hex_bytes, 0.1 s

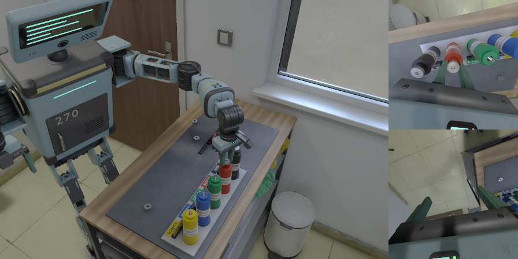R -505 667 577, 7 100 -6, 59 0 81, 110. L 121 842 832, 0 100 0, -81 0 -58, 27. Base. Camera 1025, 0 64 77, 100 0 0

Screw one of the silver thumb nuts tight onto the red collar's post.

8008008008008008000008008008008008006BFD80800800800
